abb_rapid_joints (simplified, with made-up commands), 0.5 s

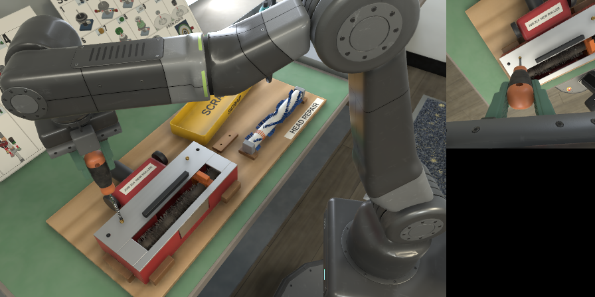R joints -15 33 59 0 88 -115, 609 85 1125, 0 0 -100, -76 -64 0, 31. Torso joints 444. Base. Camera 306 434 1600, 15 -66 -74, -98 -19 -3
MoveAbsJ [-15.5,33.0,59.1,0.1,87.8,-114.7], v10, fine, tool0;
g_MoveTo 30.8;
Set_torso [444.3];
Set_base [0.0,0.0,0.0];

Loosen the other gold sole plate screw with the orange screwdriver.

MoveAbsJ [-15.6,33.2,58.8,0.1,87.9,-47.5], v10, fine, tool0;
g_MoveTo 21.6;
Set_base [0.0,0.2,0.0];
